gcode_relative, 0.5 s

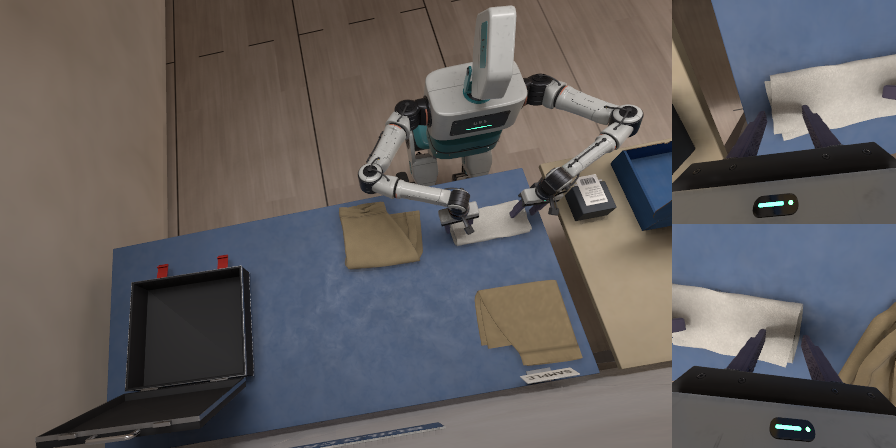R 455 -128 35, 0 14 -99, 1 -99 -14, 67. L 444 115 35, 0 -15 -99, 1 -99 15, 66. Base. Camera 971 -492 1556, -38 -5 -92, 15 98 -12

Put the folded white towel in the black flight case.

T1 G91 G1 X0.2 Y0.0 Z-16.6
T2 G91 G1 X0.1 Y-0.1 Z-17.0
